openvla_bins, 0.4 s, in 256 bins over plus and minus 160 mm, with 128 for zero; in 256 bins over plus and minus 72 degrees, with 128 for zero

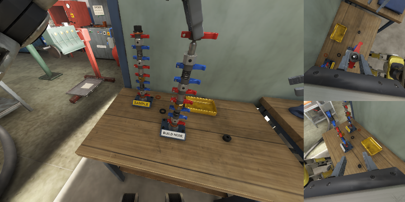R 372 -40 255, -63 19 76, 57 -55 61, 51. L 103 -165 238, 42 69 59, -5 66 -75, 29. Base. Head 0 42. Camera 445, 0 -75 -66

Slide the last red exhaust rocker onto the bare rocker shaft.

128 128 128 128 128 128 117 128 144 142 128 128 128 0 128 128 128 128 128
